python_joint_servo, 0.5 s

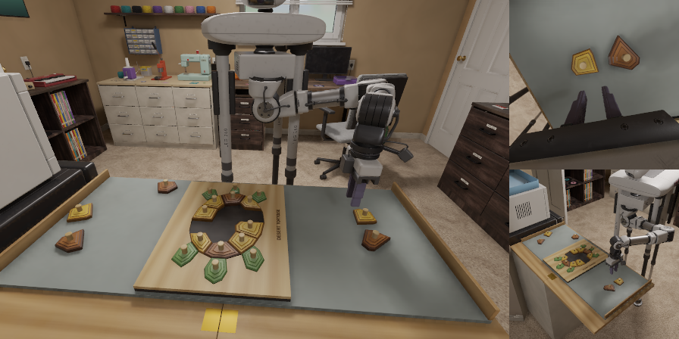R joints -74 100 82 111 78 94 65, 675 141 86, 0 -1 -100, 98 -21 0, 29. Torso joints 511. Base. Camera 1147 -193 449, -86 14 -48, 16 99 1
arm.servo_j([-1.298, 1.740, 1.433, 1.929, 1.358, 1.637, 1.135])
arm.gripper.move(0.029)
torso.move(0.511)
base.move(0.000, 0.000, 0.000)

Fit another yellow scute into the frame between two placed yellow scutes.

arm.servo_j([-1.368, 1.737, 1.471, 1.888, 1.383, 1.611, 0.947])
